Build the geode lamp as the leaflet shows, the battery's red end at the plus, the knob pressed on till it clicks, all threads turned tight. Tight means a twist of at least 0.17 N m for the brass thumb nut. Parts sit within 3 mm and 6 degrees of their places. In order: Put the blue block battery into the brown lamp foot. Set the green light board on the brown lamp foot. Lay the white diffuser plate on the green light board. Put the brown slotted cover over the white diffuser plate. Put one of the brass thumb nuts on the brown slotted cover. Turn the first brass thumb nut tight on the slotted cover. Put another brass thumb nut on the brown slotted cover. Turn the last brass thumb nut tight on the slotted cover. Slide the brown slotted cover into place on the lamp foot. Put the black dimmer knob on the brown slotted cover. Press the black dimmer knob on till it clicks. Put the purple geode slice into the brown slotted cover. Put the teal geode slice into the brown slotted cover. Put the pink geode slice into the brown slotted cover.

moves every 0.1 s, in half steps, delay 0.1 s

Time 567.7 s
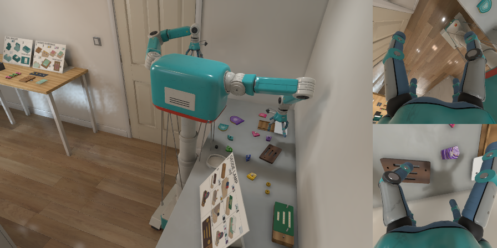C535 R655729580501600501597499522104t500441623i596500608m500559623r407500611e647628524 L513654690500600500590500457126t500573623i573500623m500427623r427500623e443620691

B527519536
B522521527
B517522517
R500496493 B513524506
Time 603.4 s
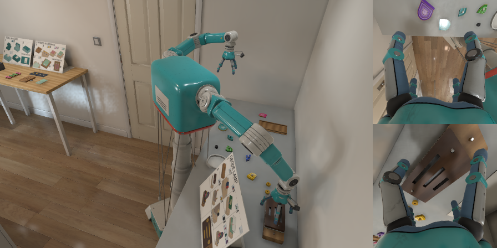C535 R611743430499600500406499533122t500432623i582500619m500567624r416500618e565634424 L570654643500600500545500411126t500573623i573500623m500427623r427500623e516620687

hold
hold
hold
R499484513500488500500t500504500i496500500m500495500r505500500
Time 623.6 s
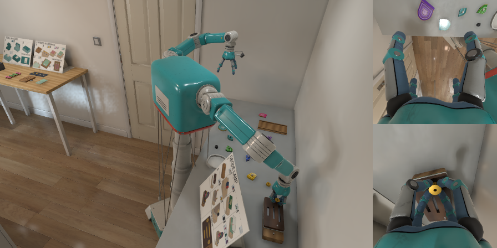C535 R619749446500600499516499401018t500485623i515500623m500516623r484500623e570645426 L571654643500600500545500411126t500573623i573500623m500427623r427500623e516620687

R498494499501618502500
R498494499500616500500
R499496498498616501500
R499496498498616501500
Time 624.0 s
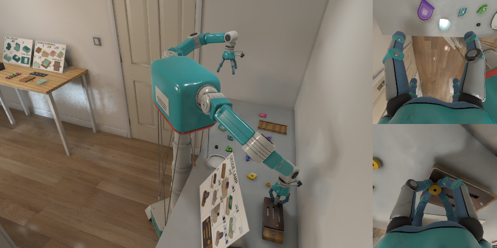C535 R619749446499600500434499425018t500485623i515500623m500516623r484500623e570645426 L571654643500600500545500411126t500573623i573500623m500427623r427500623e516620687

R498494501500618500500
R498494501500618500500e491506496
R500494500500616500500
R500494500500616500500
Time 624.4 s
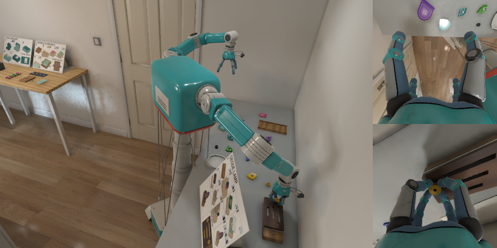C535 R619749446499600499400499503018t500485623i515500623m500516623r484500623e569646426 L571654643500600500545500411126t500573623i573500623m500427623r427500623e515620687

R498496501500616500500
R498496501500616500500
R500494500500618500500
R500494500500618500500
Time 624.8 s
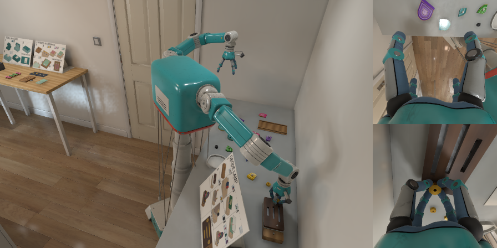C535 R619749446500600499438500579018t500485623i515500623m500516623r484500623e568647425 L571654643500600500545500411126t500573623i573500623m500427623r427500623e515620687

R498494501501608502500t500513493i483500491m499481490r518500491
R498494501501566502500t500505498i494500497m500493497r506500497
R500494500500526500500t500499500i501500500m500501500r499500500
Rt500498500i502500500m500502500r498500500
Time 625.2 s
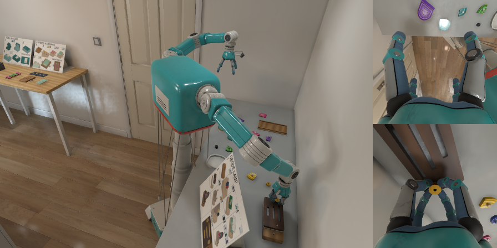C535 R619749446499600500496500600020t500484623i516500623m500517623r483500623e567648425 L571654643500600500545500411126t500573623i573500623m500427623r427500623e515620687

Rt500497500i502500500m500503500r497500500
Rt500496499i503500499m500503499r496500499
R498498501t500495500i505500500m500504500r496500500
Rt500496500i504500500m500503500
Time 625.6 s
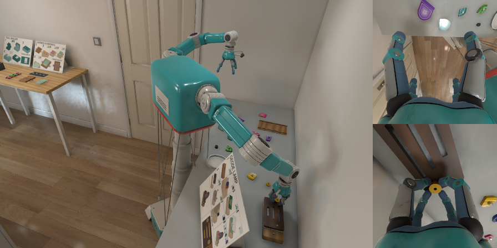C535 R619748446500600499497500600027t500480623i520500623m500521623r479500623e567648425 L571654643500600500545500411126t500573623i573500623m500427623r427500623e515620687

hold
hold
R498498499500492500500
R498498499500452500500
